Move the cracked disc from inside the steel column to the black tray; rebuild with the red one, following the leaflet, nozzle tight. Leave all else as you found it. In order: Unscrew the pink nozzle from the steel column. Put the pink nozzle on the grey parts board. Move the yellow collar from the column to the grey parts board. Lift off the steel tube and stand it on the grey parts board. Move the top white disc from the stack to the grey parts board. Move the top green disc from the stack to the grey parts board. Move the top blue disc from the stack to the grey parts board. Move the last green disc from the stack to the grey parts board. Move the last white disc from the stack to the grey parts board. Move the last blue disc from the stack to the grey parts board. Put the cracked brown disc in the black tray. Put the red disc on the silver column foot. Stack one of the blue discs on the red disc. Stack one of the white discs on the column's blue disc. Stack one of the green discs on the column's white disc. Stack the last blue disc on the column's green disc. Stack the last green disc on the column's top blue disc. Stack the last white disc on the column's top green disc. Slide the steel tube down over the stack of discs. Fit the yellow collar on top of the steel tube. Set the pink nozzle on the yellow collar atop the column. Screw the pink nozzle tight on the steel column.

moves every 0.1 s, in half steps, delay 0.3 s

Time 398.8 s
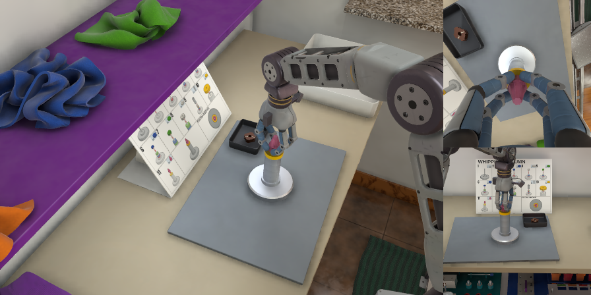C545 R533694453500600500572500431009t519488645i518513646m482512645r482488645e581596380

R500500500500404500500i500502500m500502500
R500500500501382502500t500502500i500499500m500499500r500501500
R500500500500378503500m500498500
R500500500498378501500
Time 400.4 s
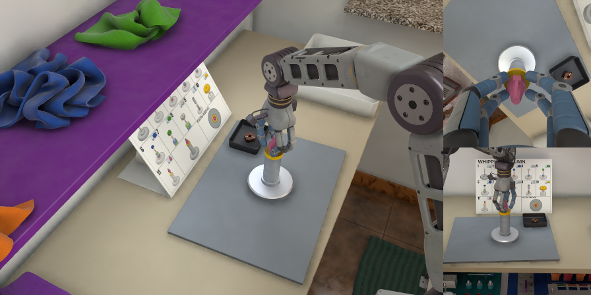C545 R533694453500600500442500581027t518479647i518522647m482522647r482478647e581596380

R500500500498378501500
R500500500498378501500
R500500500501378502500
R500500500501378502500
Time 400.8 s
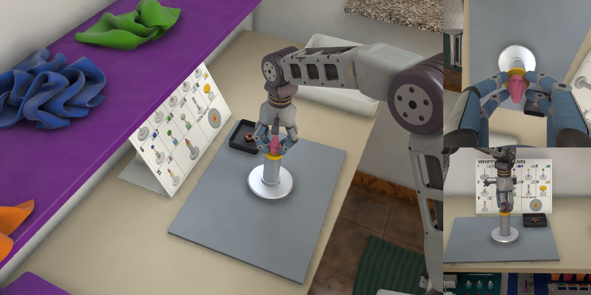C545 R533694453500600500400500505027t518479647i518522647m482522647r482478647e581596380

R500500500500378500500
R500500500500378500500
R500500500500378500500
R500500500498378501500
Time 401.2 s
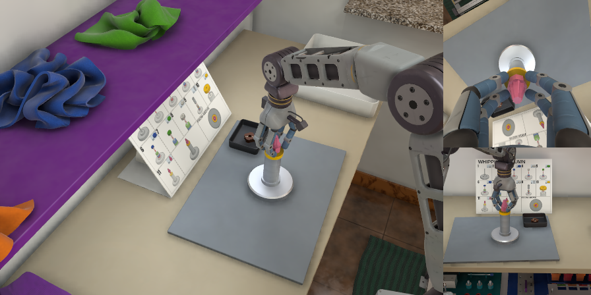C545 R533694453500600500433500426027t518479647i518522647m482522647r482478647e581596380

R500500500498386501500
R500500500500428500500
R500500500500472500500
hold
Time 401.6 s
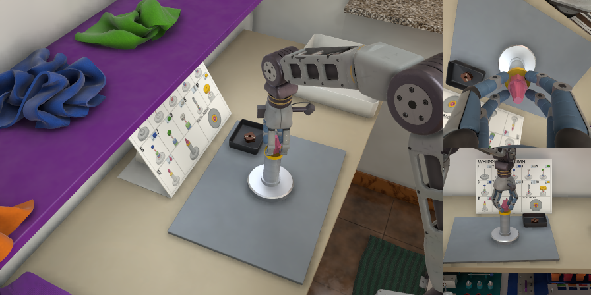C545 R533694453500600500515500401027t518479647i518522647m482522647r482478647e581596380

hold
R500500500500504500500t500502500i500498500m500498500r500502500
R500500500500506500500t500505500i500495500m500495500r500505500
R500500500500506500500t500505500m500495500r500505500
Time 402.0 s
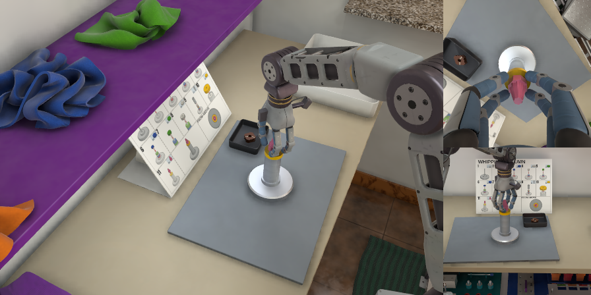C545 R533694453500600500537500407027t518479647i518522647m482522647r482478647e581596380

R500500500500506500500t500505500i500495500m500495500r500505500
R500500500500508500500t500505500i500495500m500495500r500505500
R500500500500516500500t500501500i500499500m500499500r500502500
R500500500502554499500t500505498i500493497m500493497r500507497
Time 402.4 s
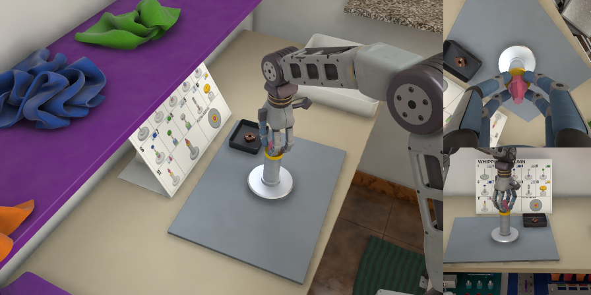C545 R533694453500600500533500406018t518484647i518517647m482518647r482483647e581596380

R500500500502596499500t500508496i500489495m500488495r500511495
R500500500500616500500t500507497i500492497m500489496r500509496
R500498500500622500500t500508497i500491497m500489496
R500498500502622499500t500509497i500490497m500488496r500508497
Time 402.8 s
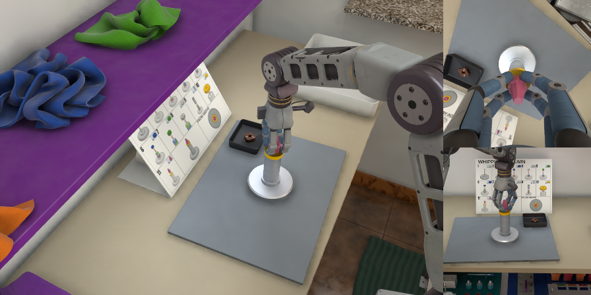C545 R533694453500600500506500400011t518486646i518513646m482515646r482488646e581596380

R498498501502622499500t500510496i500488495m500486494r500510496
R498498501500622500500t500511495i500487494m500485493r500512495
R498498501500624500500m500486494
R500498500500624500500i500488495
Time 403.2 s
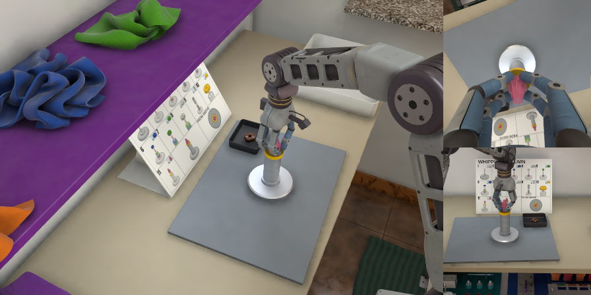C545 R533695453500600500427500432009t519487646i518512646m482513646r482489645e581596380

R500498500500622500500
R498498501500622500500
R498498501499622498500
R498498501500622500500
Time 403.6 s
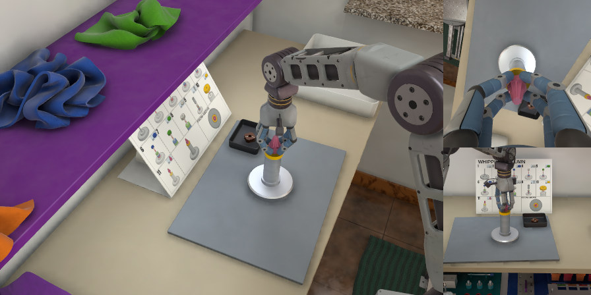C545 R533695453500600500401500515008t519488646i518512645m482512646r482490645e581596380

R498498501502622499500
R498498501502622499500
R498498501500622500500
R498498501500624500500
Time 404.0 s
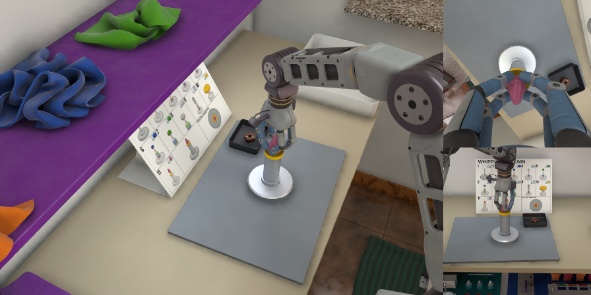C545 R533695453500600500449500586007t519488646i518511645m482512645r482490645e581596380

R498498501502624499500
R498498501502622499500
R498498501502622499500
R498498501500622500500
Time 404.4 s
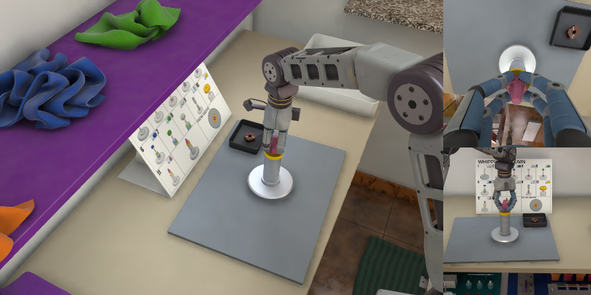C545 R533695453500600500536500593007t519488646i518511645m482512646r482490645e581596380

R498498501500622500500
R498498501502622499500
R498498501502622499500
R498498501502622499500
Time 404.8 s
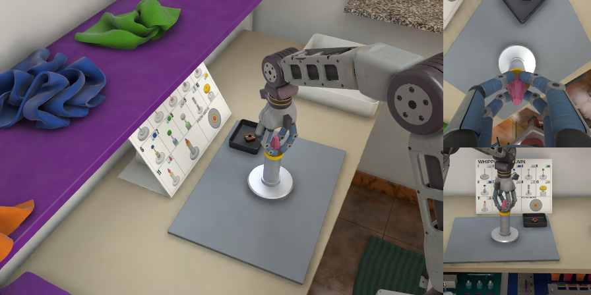C545 R533695453500600500595500531005t520489645i518511645m482512646r482490645e581596380

R498498501500616500500
R498498501500574500500
R500498503500528500500
hold
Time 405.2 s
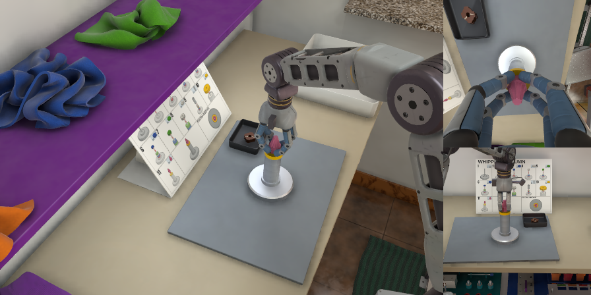C545 R533695453500600500584500446005t520490645i518511645m482513646r482490645e581596380

hold
R498498501500496500500t499508497i500488495m500486494
R498498501500494500500t499503498i500493497m500491496r500506497
R498498501500492500500t499495500i500503500m500501499r500496500
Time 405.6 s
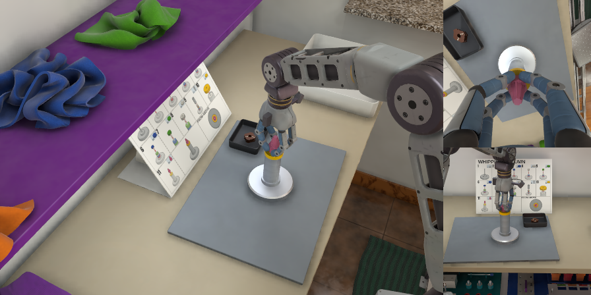C545 R533695453500600500570500428005t520490645i518511645m482513646r482490645e581596380

R500498503500492500500t499490501i500509501m500508500r500489501
R500498503500492500500t499489502i500510501m500509501r500488502
R500498500500484500500i500510501m500508501r500490502
R500500500500446500500t500497501i500504501m500503501r500496501
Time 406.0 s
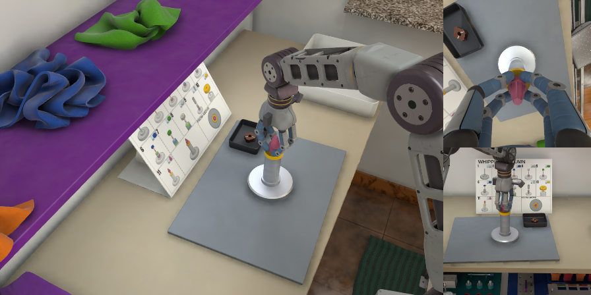C545 R533695453500600500572500431010t519487645i518513645m482514646r482488645e581596380

R500500500500404500500i500501500
R500502500501382502500t500501500i500499500m500499500r500501500
R502500499500378503500
R502500499498378501500
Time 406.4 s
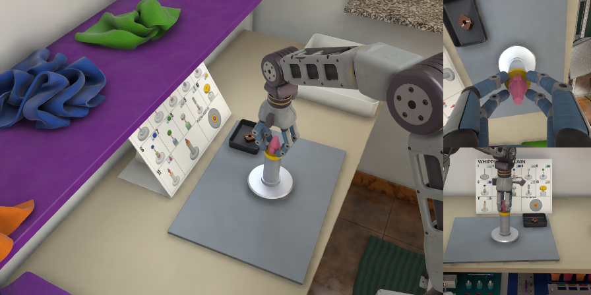C545 R533694453500600500589500453029t519478647i518523647m482522647r482478647e581596380

R500500500500378500500
R500500500500378500500
R500500500498378501500
R500500500498378501500
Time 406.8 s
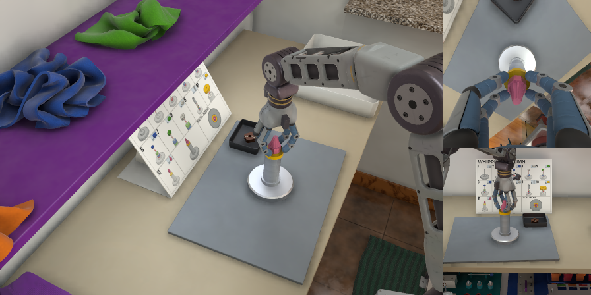C545 R533695453500600500592500539027t519479647i518522647m482522647r482479647e581596380

R500500500500378503500
R500500500501376502500
R500500500500376500500
R500500500500378500500
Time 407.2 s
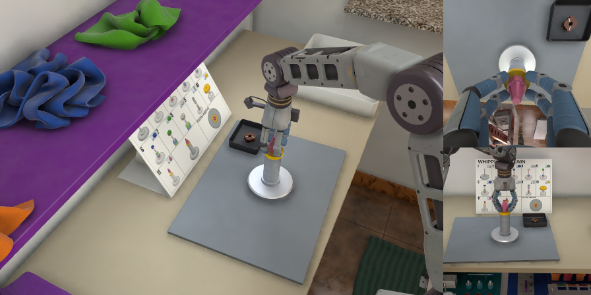C545 R533695453500600500527500596027t519479647i518522647m482522647r482479647e581596380

R500500500498378501500
R500500500498378501500
R500500500500378500500
R500500500500378500500
